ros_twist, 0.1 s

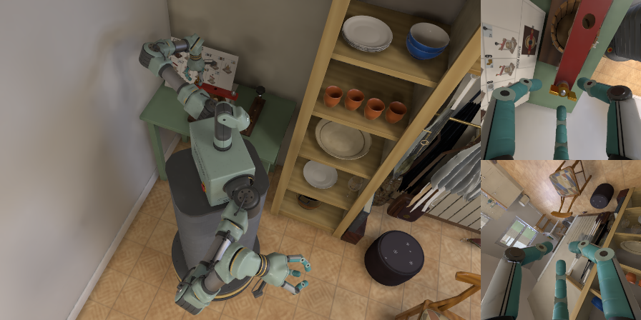R 84 -539 622, 79 -27 -56, 26 96 -11, 30, tips 0 -23 147, 20 11 147, -20 11 147. L 105 668 268, 1 0 -100, 15 -99 0, 60, tips 0 38 146, 32 -24 147, -32 -17 146. Base. Camera -256 -749 1713, 23 50 -84, 94 -34 6

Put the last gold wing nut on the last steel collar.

right_twist: {linear: {x: 0.000, y: 0.000, z: 0.000}, angular: {x: 0.00, y: 0.00, z: 0.00}}
right_gripper: {position: 0.030}
right_thumb: {thumb_x: 0.000, thumb_y: 0.000, thumb_z: 0.000}
right_index: {index_x: 0.000, index_y: 0.000, index_z: 0.000}
right_middle: {middle_x: 0.000, middle_y: 0.000, middle_z: 0.000}
left_twist: {linear: {x: 0.005, y: -0.006, z: 0.014}, angular: {x: -0.01, y: 0.00, z: 0.05}}
left_gripper: {position: 0.063}
left_thumb: {thumb_x: 0.000, thumb_y: -0.010, thumb_z: 0.002}
left_index: {index_x: -0.052, index_y: 0.016, index_z: 0.001}
left_middle: {middle_x: 0.000, middle_y: 0.000, middle_z: 0.000}
cmd_vel: {linear: {x: 0.000, y: 0.000}, angular: {z: 0.00}}
